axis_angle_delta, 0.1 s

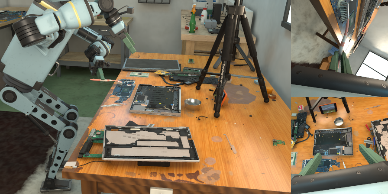R 445 -498 286, 56 -6 -82, -11 -99 0, 110. L 319 -236 47, 20 -85 -49, 28 -43 86, 9. Base. Camera 268 -1746 597, 17 90 -40, 98 -18 3

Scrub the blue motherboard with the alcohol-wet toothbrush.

right position: 0.0 0.0 0.0
left position: -0.8 0.1 0.1; rotation: -0.05 1.00 -0.04 0.5; gripper: 0.0
